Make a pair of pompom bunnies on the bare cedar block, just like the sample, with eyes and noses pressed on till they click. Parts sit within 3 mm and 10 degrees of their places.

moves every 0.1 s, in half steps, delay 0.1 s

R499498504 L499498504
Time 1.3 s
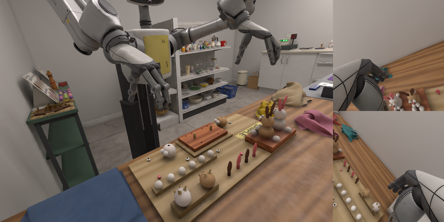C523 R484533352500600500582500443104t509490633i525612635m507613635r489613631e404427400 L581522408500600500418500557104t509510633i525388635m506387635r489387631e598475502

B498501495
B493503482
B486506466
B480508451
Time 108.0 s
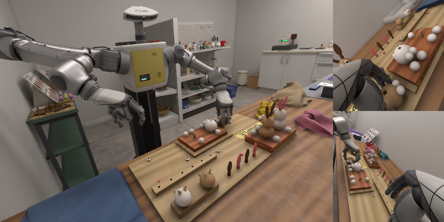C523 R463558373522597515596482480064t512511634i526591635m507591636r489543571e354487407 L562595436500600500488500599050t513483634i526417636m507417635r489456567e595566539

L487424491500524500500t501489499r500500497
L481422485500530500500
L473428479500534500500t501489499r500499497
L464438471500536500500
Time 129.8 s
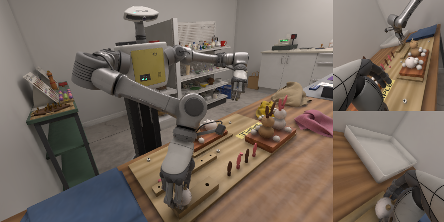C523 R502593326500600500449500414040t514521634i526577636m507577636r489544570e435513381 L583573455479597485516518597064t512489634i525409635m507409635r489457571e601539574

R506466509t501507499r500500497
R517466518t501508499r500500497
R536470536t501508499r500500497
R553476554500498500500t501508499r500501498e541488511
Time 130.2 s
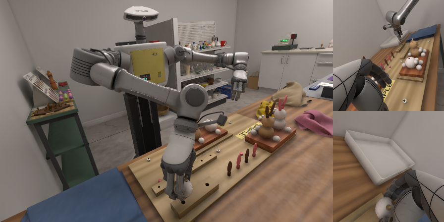C523 R504586328500600500449500414040t514521634i525577635m507576636r489544566e436510381 L583573455479597485516518597064t512489634i525409635m507409635r489457571e601539574

R564480570t501508499r500501498e553492514
R566482578t501509499e558494517
R564484584t501509499m499494499r500501498e557496519
R559482588500498500500t501510498i500496499m499494498e554494520
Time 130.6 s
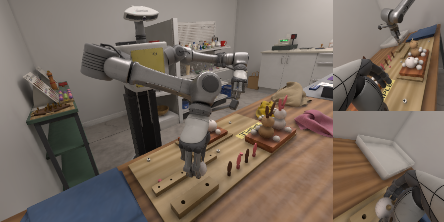C523 R519581344500600500450500414039t514521634i525577635m507576636r489545563e448507385 L583573455479597485516518597064t512489634i525409635m507409635r489457571e601539574

R553482593t501510499r500501498e552494520
R546484596t501510499m500494498e550492522
R542486598t501510499
R537484599502498501500
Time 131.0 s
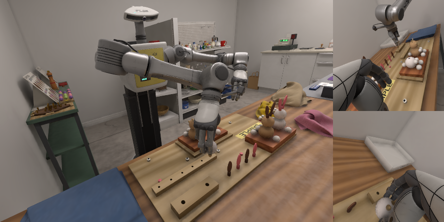C523 R529579361500600499450500413039t514521634i526577635m506576636r489546561e455505388 L583573455479597485516518597064t512489634i525409635m507409635r489457571e601539574

R530486602
R526486604e546478528
R522486607e555460537
R521486605e555446544
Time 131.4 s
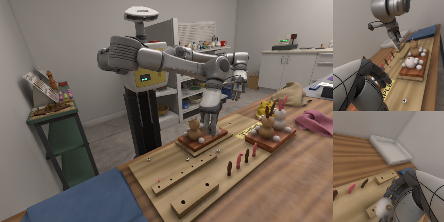C523 R537576386500600499451499413039t514521634i526577635m507576636r489546561e467500394 L583573455479597485516518597064t512489634i525409635m507409635r489457571e601539574

R518486606502498501500e554454546
R515486604t501510498r499501500e553456550
R511492587t500510498e545468544
R509498569t500510498e534484535
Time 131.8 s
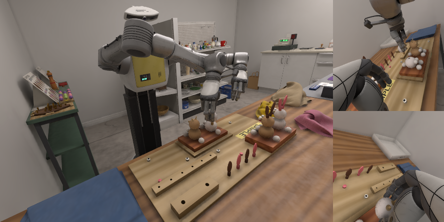C523 R542573408500600499452499412039t514521634i526577635m507576636r489547560e477490404 L583573455479597485516518597064t512489634i525409635m507409635r489457571e601539574

R503504543t500510499e523502520
R499504519t500510499
R498502506t500510499
Rt500510498
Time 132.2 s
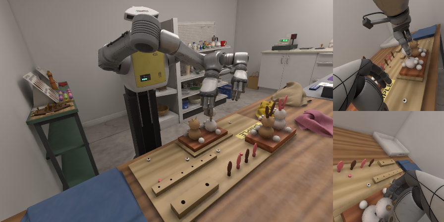C523 R543574416500600500452500412039t514521634i526577635m507576636r488547560e480490407 L583573455479597485516518597064t512489634i525409635m507409635r489457571e601539573

Rt500510498
Rt500510498
Rt500510499
Rt500510499
R496500499t500510499
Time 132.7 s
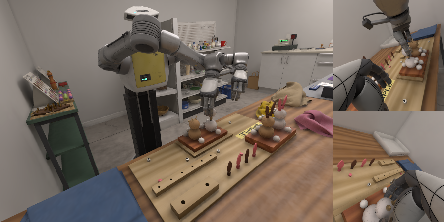C523 R543574416499600500452500412039t514521634i526577635m507576636r488547561e480490407 L583573455479597485516518597064t512489634i525409635m507409635r489457571e601539574

R496500499500498500500t500510498
R498500499t500510498i499497500
R498502499502498501500t500510498
R496504499t500510499
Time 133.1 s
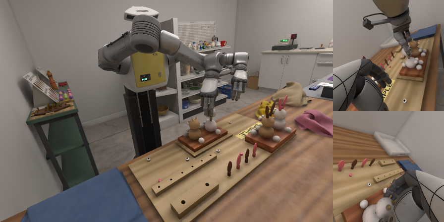C523 R543575416499600501453500412039t514521634i525577635m507576636r488547561e480491407 L583573455479597485516518597064t512489634i525409635m507409635r489457571e601539574

R496506499t500510498i500496499
R497508501t500510498
R497506501t500510498
R497504501t500510499
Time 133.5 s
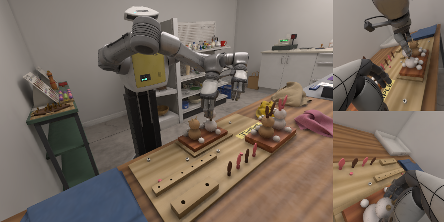C523 R543576415499600501453500412039t514521634i526577635m507576636r488547561e480491406 L583573455479597485516518597064t512489634i525409635m507409635r489457571e601539574

Rt500510499
Rt500510499
Rt500510499m500494498
Rt500510498
Rt500510498
Rt500510498i499497500 Lt500502500i499497501m500505498
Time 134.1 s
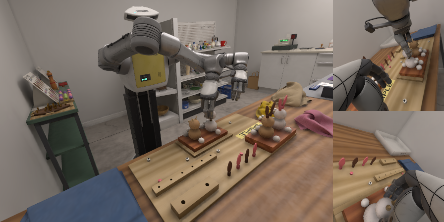C523 R543577415499600501453500412039t514521634i526576635m507576635r488547560e480492406 L583573455479597485516518597064t512489634i525409635m507409635r489457571e601539574

Rt500510499 Lt499508500i497489501m499520488
Rt500510499 Lt498515500i494484500m499540466
Rt500510498 Lt497517499i493487499m500535458
Rt500510498 Lt498512499i494490498m501518462
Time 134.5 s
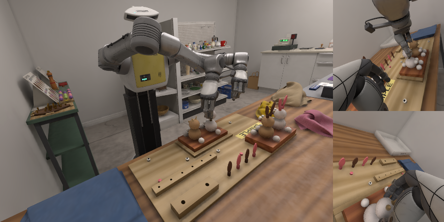C523 R543577415499600501453500412039t514521634i525577636m507576635r488547561e480492406 L583573455479597485516518597066t510502635i521394636m505444610r489457571e601539574

Rt500510498
Rt500510498 Li499498499m501500491
Rt500510498
Rt500510499 Lt500498500i500501500m500500499
